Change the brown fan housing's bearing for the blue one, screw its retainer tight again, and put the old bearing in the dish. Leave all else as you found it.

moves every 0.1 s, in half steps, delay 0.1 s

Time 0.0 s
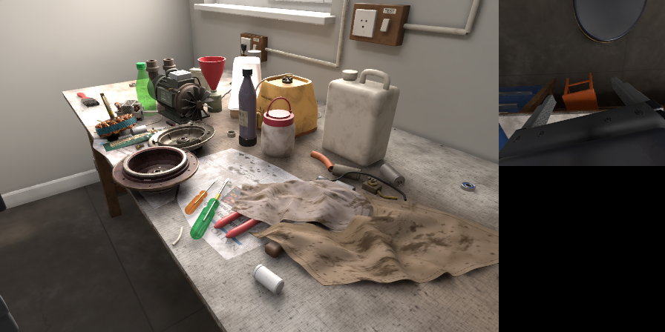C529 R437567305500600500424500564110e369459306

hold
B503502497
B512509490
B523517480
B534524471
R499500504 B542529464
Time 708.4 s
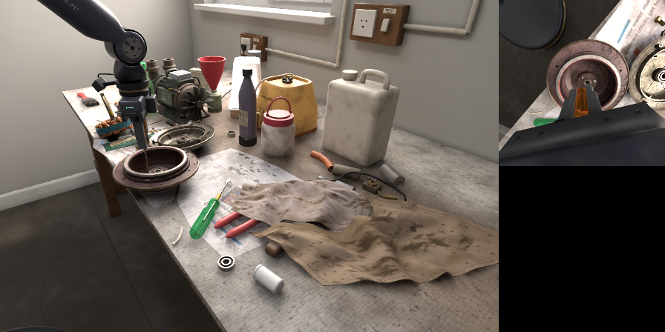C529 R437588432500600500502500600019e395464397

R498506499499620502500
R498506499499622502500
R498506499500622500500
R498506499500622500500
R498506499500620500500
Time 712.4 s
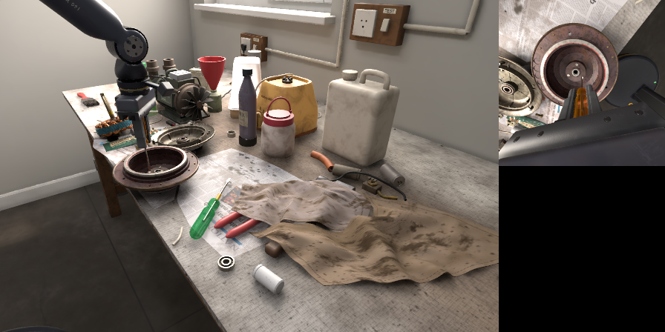C529 R437587432500600500515500401019e395464397

R498504499501432498500
R499508497500484500500
R499506497500546500500
R499506497502596501500
R500506496500616500500
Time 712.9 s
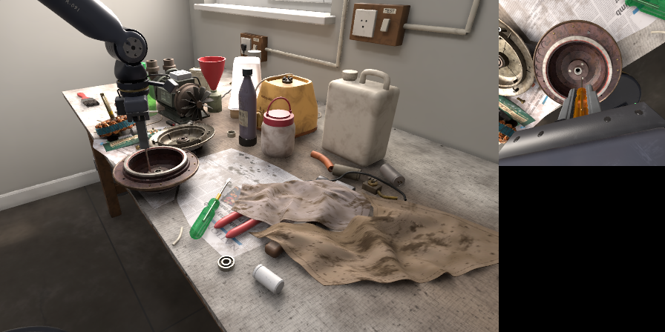C529 R437588432500600500509500400019e395464397

R499506497499620502500
R499506497500622500500
R499506497500620500500
R500506496500620500500
R500506496502620501500
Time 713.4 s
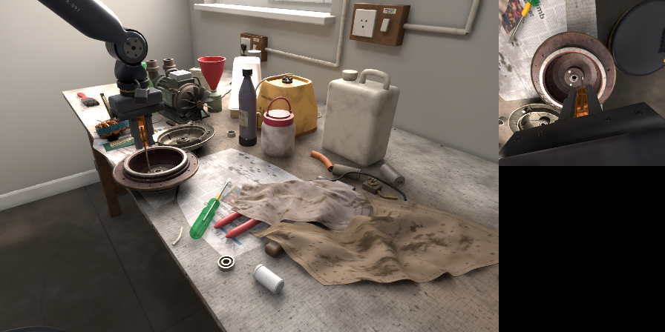C529 R437588432500600500421500439019e395464397

R499506497500622500500
R499506497500620500500
R499504497500620500500
R499504497500622500500
R499504497500620500500
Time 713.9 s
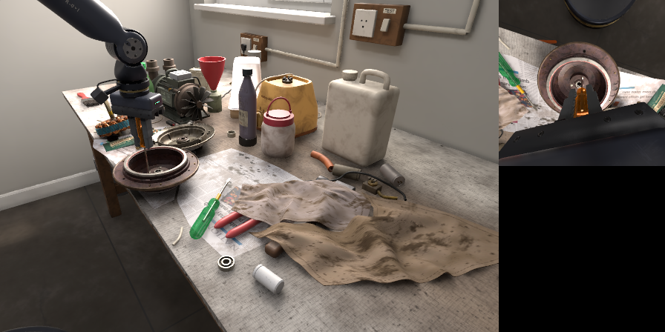C529 R437588431499600500416499554019e395464397

R499506497498620499500
R499506497498622499500
R499506497498622499500
R499506497501620498500
R499506497500620500500
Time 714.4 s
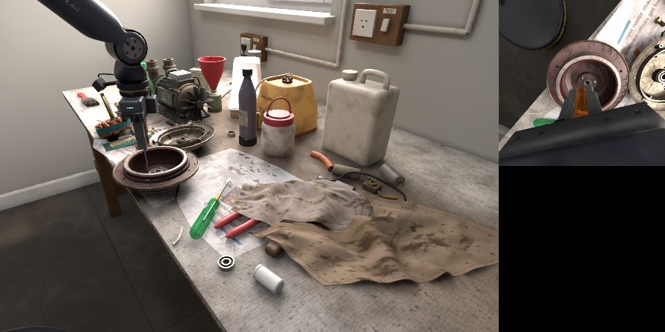C529 R437588432500600501513499599019e395464397

R498506499498620499500
R498506499498622499500
R499506497500622500500
R499506497500620500500
R501506498500620500500
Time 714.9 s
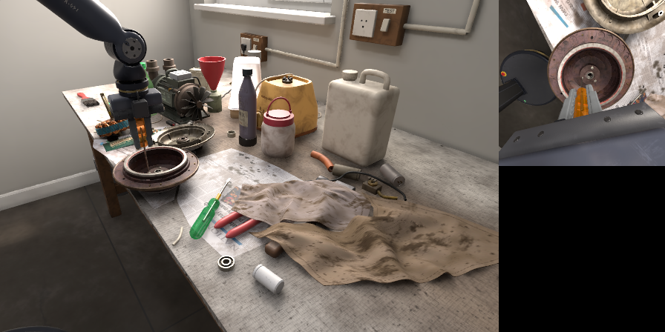C529 R437588432500600501595500532019e395464397

R501506498500620500500
R499506497499622502500
R499506497500612500500
R499506497500570500500
R499506497500526500500
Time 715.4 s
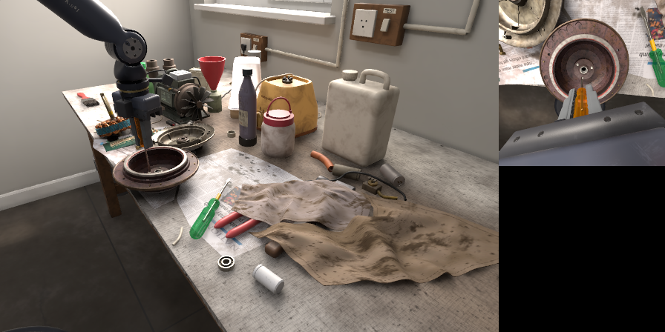C529 R437588432500600501580500441019e395464397

hold
hold
R499500497
R499496497499494502500
R497494496500452500500
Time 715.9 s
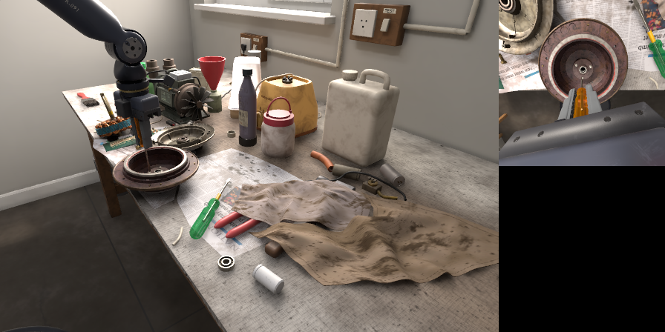C529 R437588432500600501579500439019e395464397

R496496498500406500500
R498498499500386500500
R499498497500384500500
R499498497500384500500
R499498497500382500500
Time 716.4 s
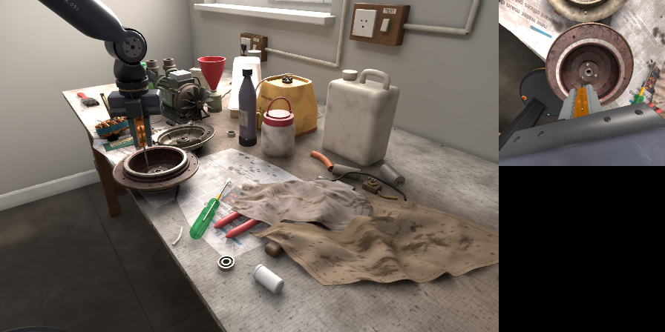C529 R437587432500600500593500536019e394464397

R499498497500380500500
R498498495500380500500
R500498496500382500500
R501498498500382500500
R501498498500384500500
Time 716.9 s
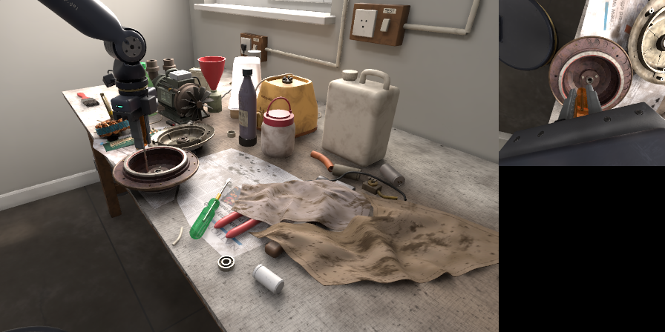C529 R437587431500600500507500600019e394464397

R499498497500382500500
R499498497500382500500
R501498498500384500500
R501498498500382500500
R501500498500382500500
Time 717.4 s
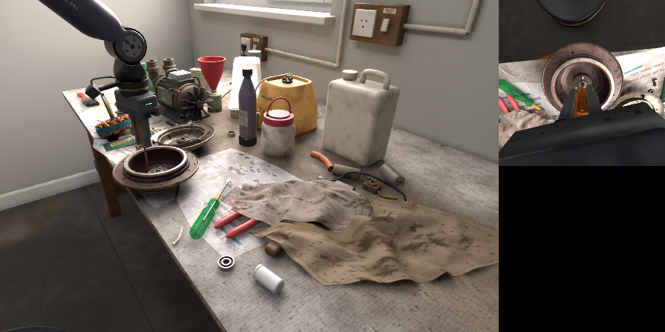C529 R437587431500600500413500550019e394464397

R501500498500382500500
R500498500500382500500
R500498500500382500500
R500498500500382500500
R498498499500382500500
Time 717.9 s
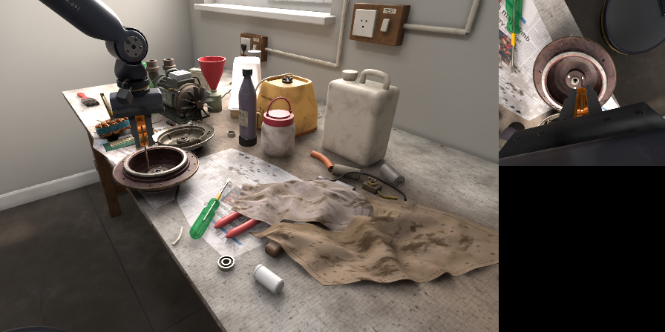C529 R437587432500600500417500444019e395464397

R498498499500382500500
R498498499500382500500
R498500499500382500500
R498500499502382501500
R498498499502390501500
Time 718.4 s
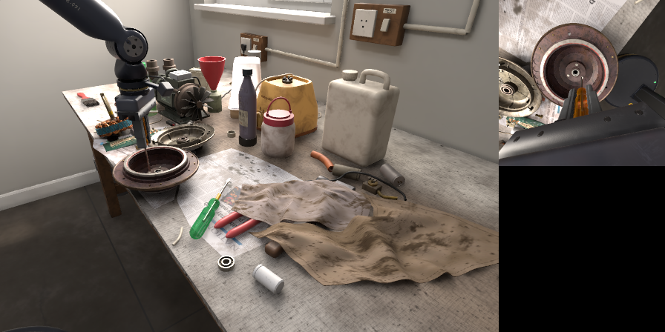C529 R437587432500600500503500400019e395464397

R498502499501432498500
R498508499501484498500
R499506497500546500500
R500504496500594500500
R500504496500614500500
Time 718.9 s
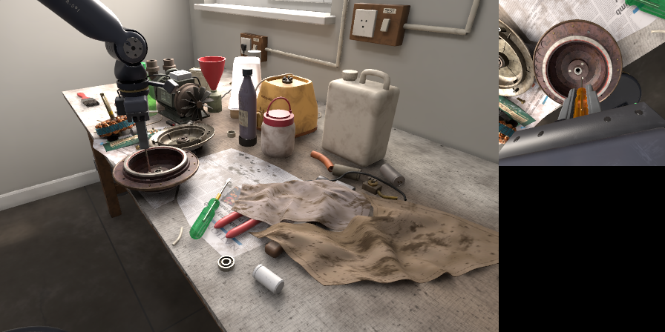C529 R437588432500600500520500402019e395464397

R500504496500620500500
R500504496500622500500
R500506496500622500500
R500506496500620500500
R500506496500620500500
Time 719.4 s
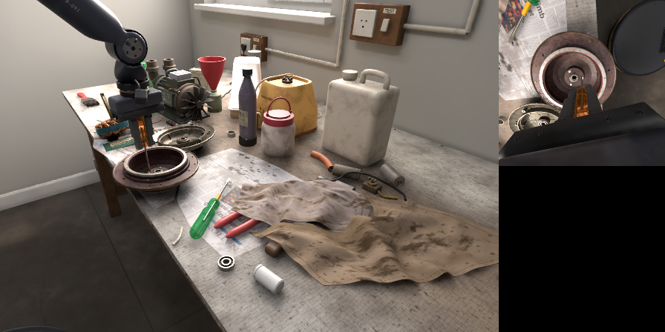C529 R437588432500600500414500448019e395464397

R500504496500620500500
R499504497500620500500
R499504497500620500500
R497506496500620500500
R497506496500622500500
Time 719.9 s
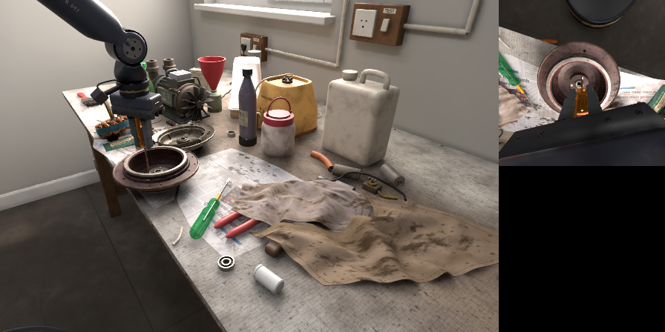C529 R437588431500600500411500545019e395464397

R499504497500620500500
R499506497499620502500
R499506497499622502500
R498506499500622500500
R498506499498620499500
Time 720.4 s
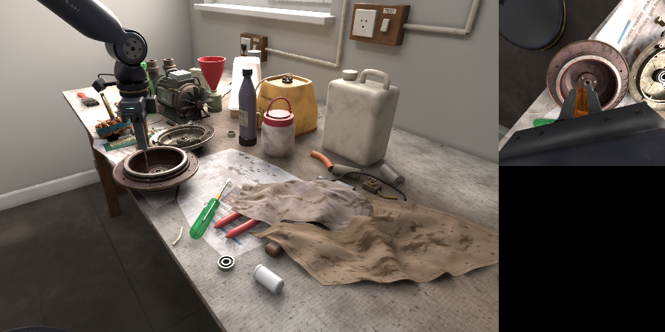C529 R437588432500600501513500599019e395464397

R498506499500618500500
R499506497500620500500
R499506497500622500500
R498506499500620500500
R499506497500620500500
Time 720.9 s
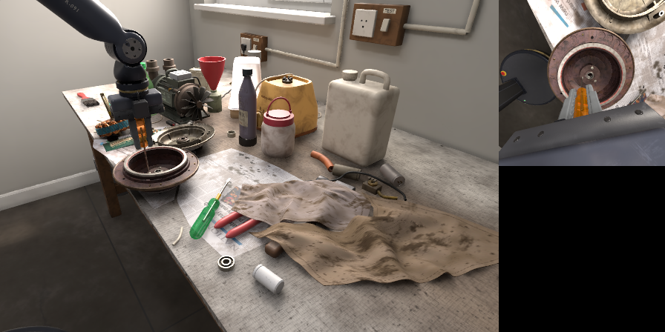C529 R437588432500600501591500542019e395464397

R499506497500620500500
R501506498499622502500
R501506498499614502500
R499506497500572500500
R497506496500526500500
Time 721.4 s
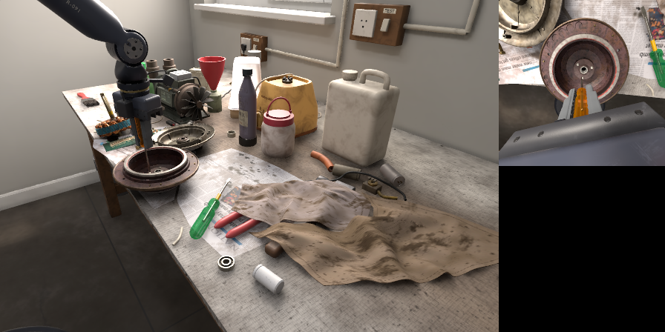C529 R437588432500600501580500440019e395464397

R499506497500506500500
hold
R499504497
R499500497
R497494496500494500500
R497494496500452500500
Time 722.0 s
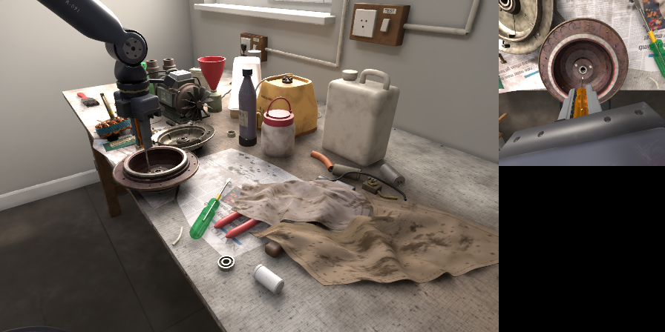C529 R437588432500600501579500439019e395464397

R498496499500406500500
R498498499500386500500
R499498497500382500500
R499498497500382500500
R499498497500382500500
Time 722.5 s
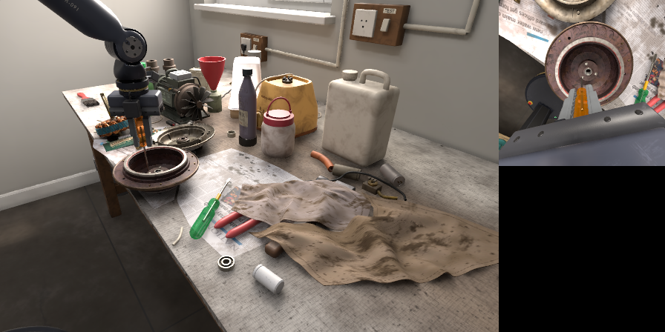C529 R437587432500600500599500515019e394464397

R499498497500382500500
R500498496500382500500
R500498496502382501500
R499498497502382501500
R499498497500382500500
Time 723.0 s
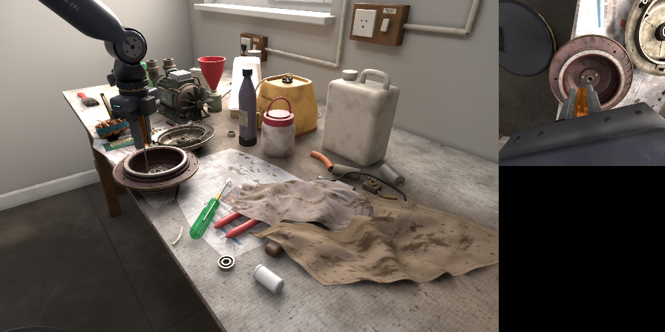C529 R437587431499600500518500598019e395464397

R501500498500382500500
R501500498500384500500
R501498498501384498500
R501498498501382498500
R501498498500382500500
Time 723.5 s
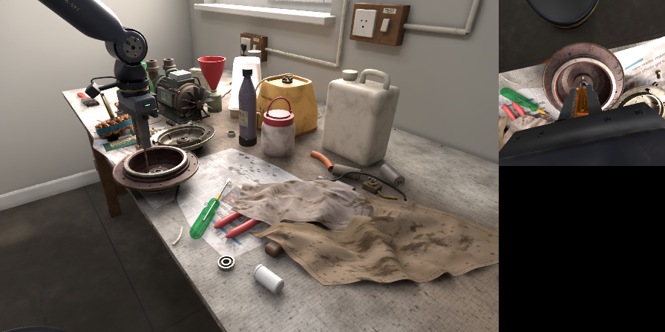C529 R437587431500600500427500568019e395464397

R500498500500382500500
R498498499500382500500
R498500499500382500500
R498500499500382500500
R500498500500382500500
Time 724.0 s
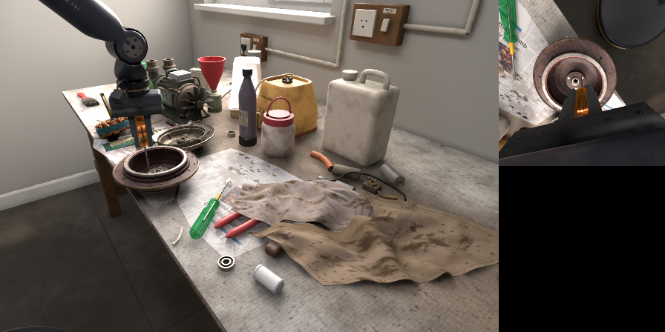C529 R437587431500600500407500464019e395464397

R500498500500382500500
R498498499500380500500
R498498499501382498500
R498498499503384499500
R498500499500390500500
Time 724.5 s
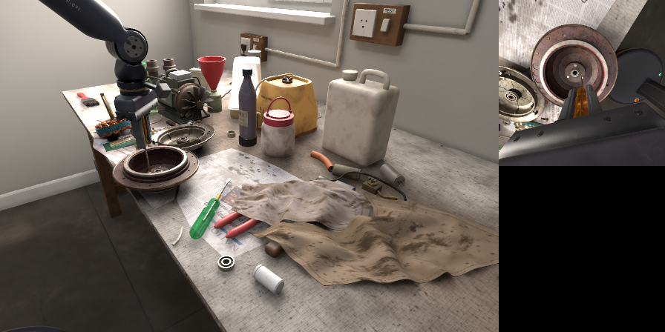C529 R437587432500600500503500400019e395464397

R498504499500430500500
R498508499500484500500
R499506497500546500500
R500506496500594500500
R500506496500616500500
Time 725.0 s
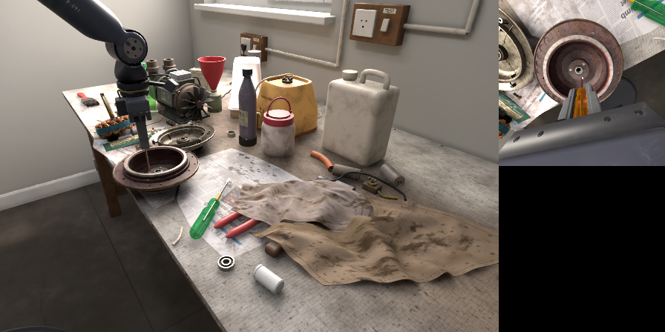C529 R437588432500600500520500402019e395464397

R500506496500620500500
R500506496500620500500
R500506496500620500500
R500506496500622500500
R500506496500620500500
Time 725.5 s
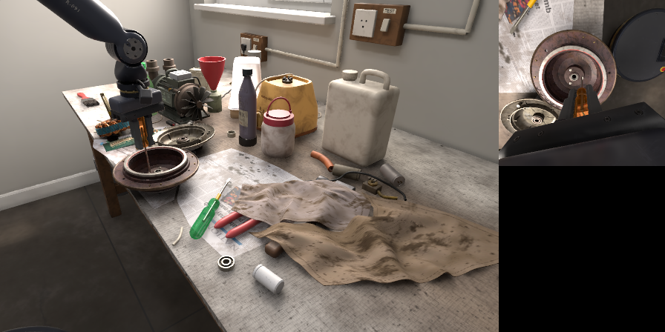C529 R437588432500600500421500439019e395464397

R498504495500620500500
R497504496500620500500
R499504497499620502500
R499504497499620502500
R497504496500622500500
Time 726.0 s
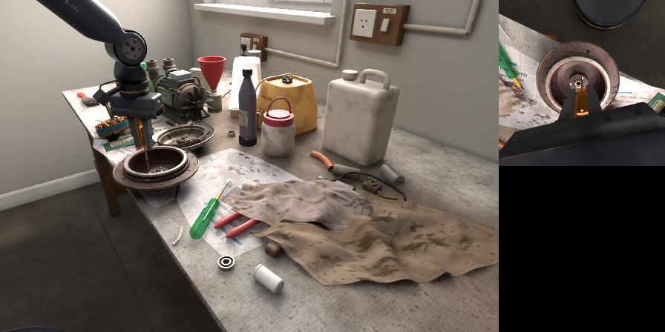C529 R437588431500600500410500544019e395464397

R497504496500622500500
R497504496500622500500
R499504497500622500500
R499506497500620500500
R498506499499620502500
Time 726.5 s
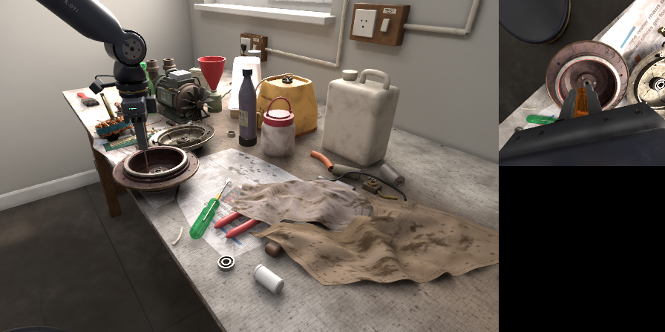C529 R437588431500600501490499600019e395464397

R498506499498622499500
R498506499498620499500
R499506497500622500500
R501506498500622500500
R501506498500620500500
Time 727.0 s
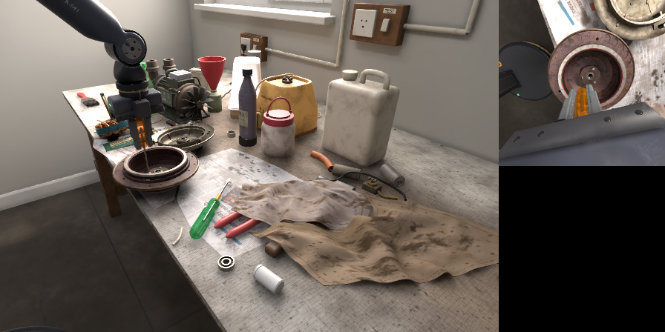C529 R437588432500600500591500542019e395464397

R499506497500620500500
R499506497500622500500
R499504497500614500500
R499504497500570500500
R499504497500526500500
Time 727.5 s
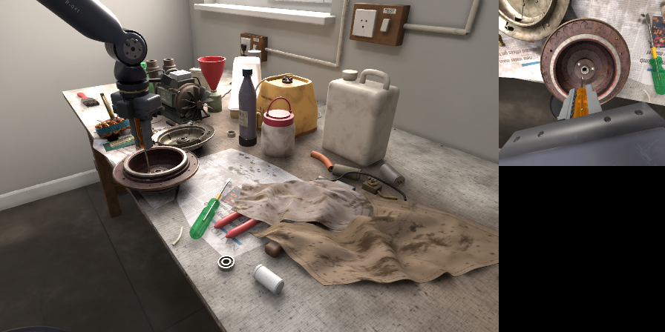C529 R437588432500600501582500443019e395464397

hold
hold
R499500497
R499494497498494499500
R499494497498452499500
R498496499500406500500
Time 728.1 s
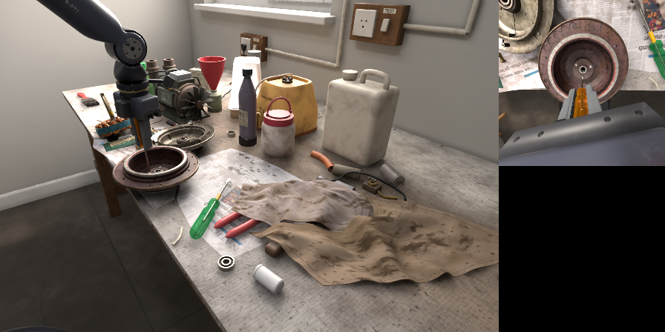C529 R437588432500600500583500444019e394464397

R499498497500386500500
R499498497500384500500
R497498496500382500500
R497498496500382500500
R499498497500382500500
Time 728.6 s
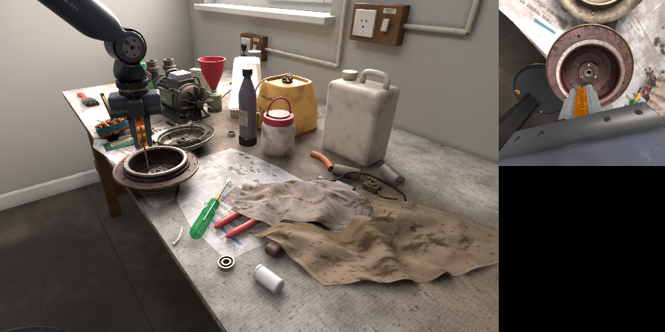C529 R436587432500600500588500547019e394464397

R499498497499382502500
R500498496499382502500
R502500496500382500500
R501500498500382500500
R499498497500382500500
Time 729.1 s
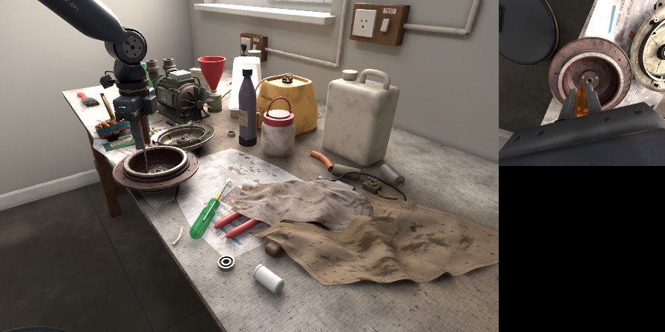C529 R437588431500600500496500600019e395464397

R499498497500382500500
R501498498500382500500
R501498498500382500500
R501498498500382500500
R501498498500382500500
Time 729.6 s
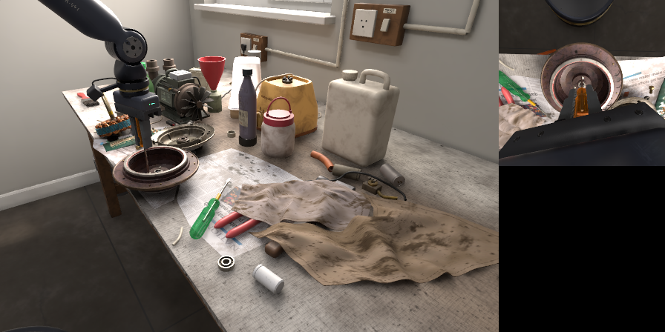C529 R437587431500600500409500541019e395464397

R500500500500380500500
R500500500500382500500
R500498500500382500500
R498498499500384500500
R498498499500382500500
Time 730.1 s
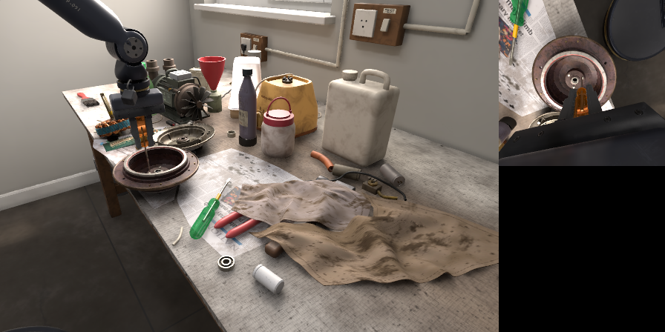C529 R437588431500600500417500444019e395464397

R498498499500382500500
R498498499502382501500
R498498499502382501500
R498498499500392500500
R498504499500432500500
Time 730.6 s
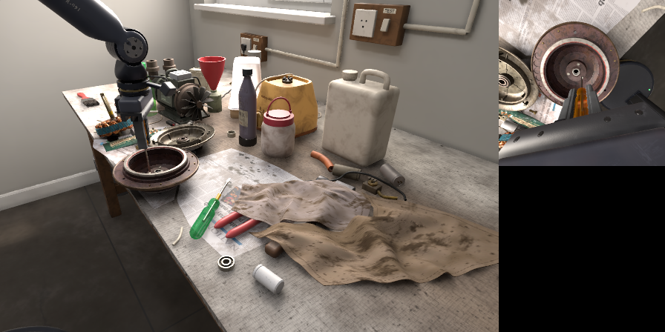C529 R437587432500600500525500403019e395464397

R498508499500484500500
R501506498500546500500
R501506498500594500500
R502506496501616498500
R502506496501620498500
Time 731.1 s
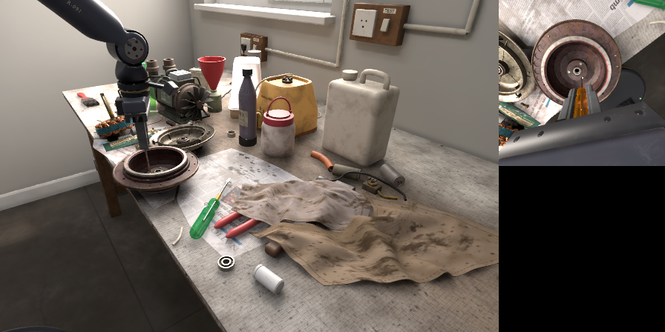C529 R437588432499600500499500400019e395465397

R502506496500622500500
R502506496500622500500
R500506496498620499500
R500506496498620499500
R500506496498620499500
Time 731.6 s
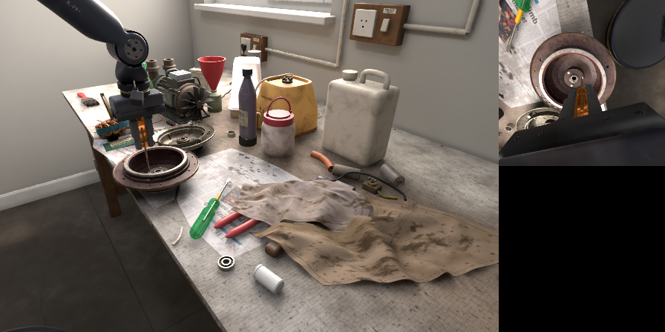C529 R437588432499600500409500458019e395465397

R500506496498620499500
R498506495498620499500
R498506495498622499500
R498506495498622499500
R498506495498620499500
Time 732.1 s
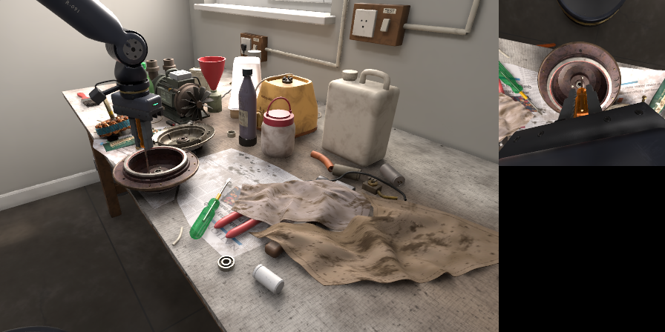C529 R437588432500600501423499563019e395464397

R497506496498620499500
R497506496497620501500
R497506496499622502500
R497506496500622500500
R497506496500622500500
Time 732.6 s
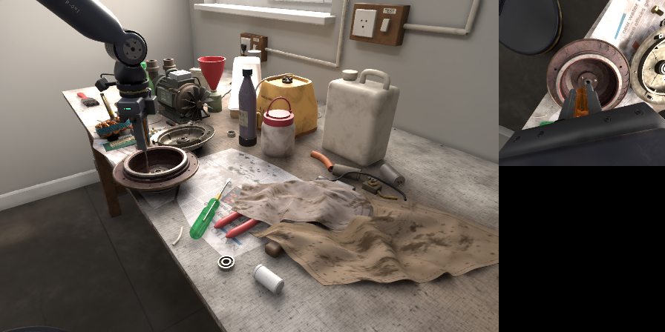C529 R437588432500600501524499597019e395464397

R496506498499620502500
R498506499499622502500
R498506499499620502500
R498506499500618500500
R499506497500622500500
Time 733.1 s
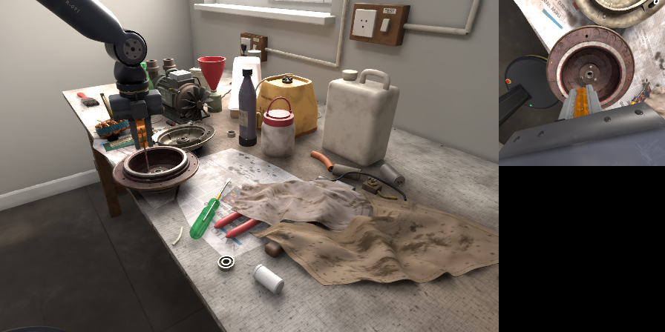C529 R437588432500600500598500521019e395464397

R499506497500622500500
R501506498502614501500
R499506497500570500500
R498504499500526500500
hold
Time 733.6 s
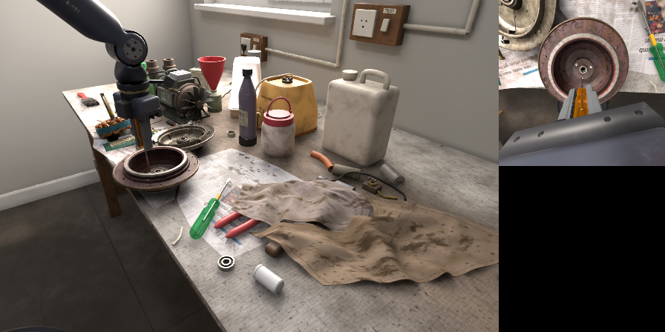C529 R437588432500600500580500440019e395465397

hold
R499500497
R501494498500492500500
R499494497500452500500
R498496499500408500500
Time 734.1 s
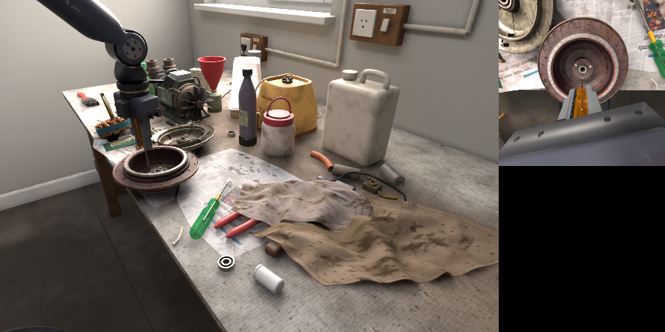C529 R437588432500600500583500445019e395464397

R496498498500386500500
R497498496500382500500
R499498497500382500500
R499498497500382500500
R499500497500382500500
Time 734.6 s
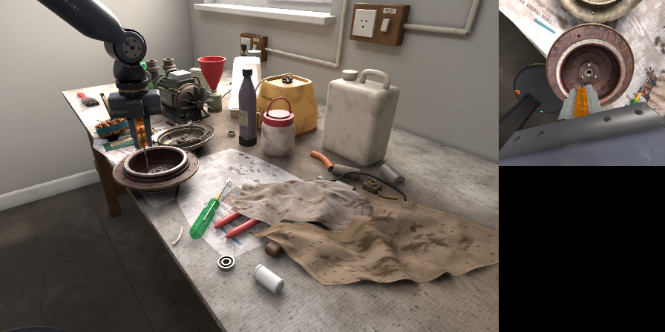C529 R437588432500600500588500547019e394464397

R500500496500382500500
R500498496499382502500
R499498497499382502500
R499498497500382500500
R501498498502382501500
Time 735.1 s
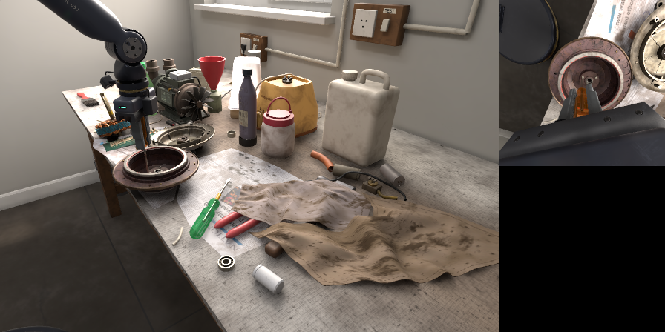C529 R437588431500600500497500600019e395464397

R501498498500380500500
R501498498500382500500
R499498497500382500500
R501498498500382500500
R500498500500382500500
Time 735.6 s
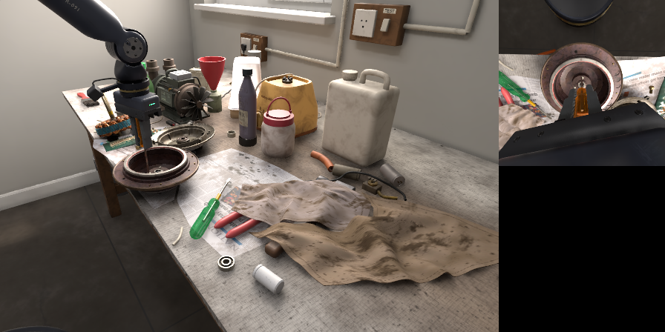C529 R437588431500600500414500550019e395464397

R500500500500382500500
R500500500500382500500
R500498500500382500500
R498498499502382501500
R498498499502382501500
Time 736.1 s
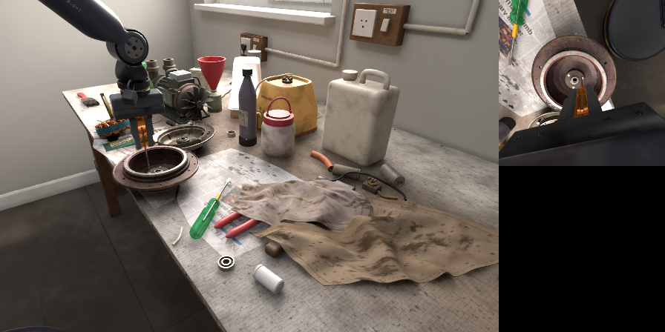C529 R437588432500600499424500435019e395464397

R498498499501382498500
R498498499501382498500
R498498499500380500500
R498498499500390500500
R498504499500432500500
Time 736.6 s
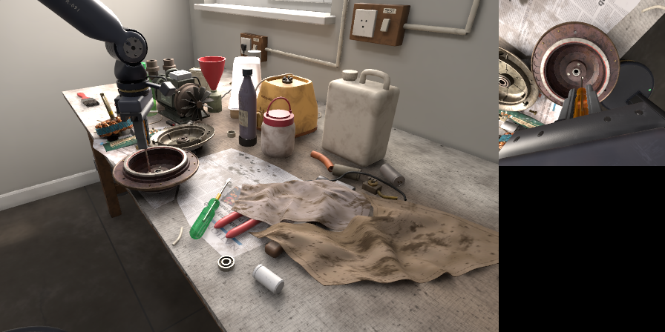C529 R437588432500600500515500401019e395464397

R499508497500484500500
R499506497500546500500
R500506496500594500500
R500506496500614500500
R500506496500620500500
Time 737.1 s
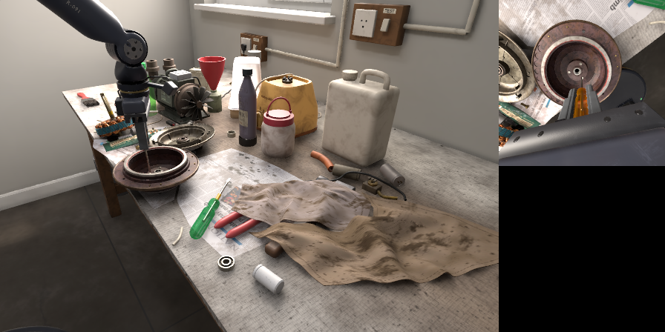C529 R437588432500600500499500400019e395465397

R500506496500622500500
R500506496500622500500
R500506496500620500500
R500506496500620500500
R500506496498622499500
